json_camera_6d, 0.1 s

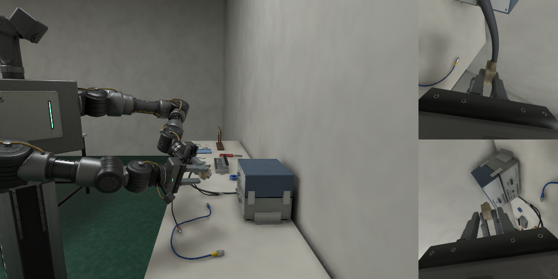R -36 120 819, 83 6 55, -33 86 39, 40. L -21 113 842, 68 50 -53, 34 -86 -38, 17. Camera 493, 1 -98 -20
{"right": {"position": [-0.036, 0.120, 0.819], "rotation": [0.451, 0.506, -0.736, -0.327, 0.860, 0.391], "gripper": 0.040}, "left": {"position": [-0.021, 0.113, 0.842], "rotation": [0.645, -0.078, 0.760, 0.339, -0.862, -0.376], "gripper": 0.017}}

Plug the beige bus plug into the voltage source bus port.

{"right": {"position": [-0.036, 0.120, 0.818], "rotation": [0.451, 0.505, -0.736, -0.329, 0.861, 0.389], "gripper": 0.042}, "left": {"position": [-0.021, 0.114, 0.842], "rotation": [0.648, -0.084, 0.757, 0.335, -0.861, -0.382], "gripper": 0.000}}
